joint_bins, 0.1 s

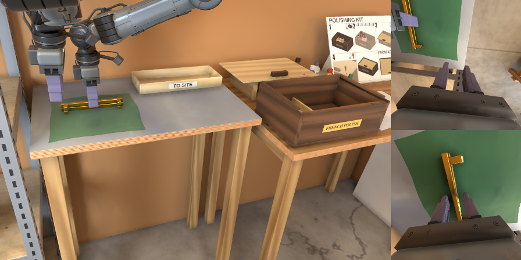R joints 6 -8 -47 61 4 -71 -30, 320 69 887, 0 0 -100, -96 28 0, 34. L joints -47 9 -16 126 23 -70 64, 169 207 1005, 12 0 -99, -93 36 -11, 35. Torso joints 727. Base. Camera -614 392 1354, 67 -54 -51, -59 -80 6

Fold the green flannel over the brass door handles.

126 132 128 142 128 118 128 93 145 125 125 117 131 119 128 94 128 128 128 128
